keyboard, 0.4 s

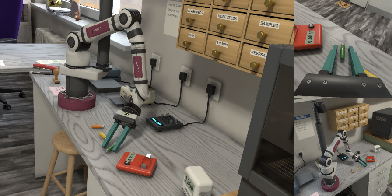R -71 500 888, -37 57 -73, -89 0 45, 32. Camera 517, 4 33 94, 99 -11 0

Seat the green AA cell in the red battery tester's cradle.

> x32
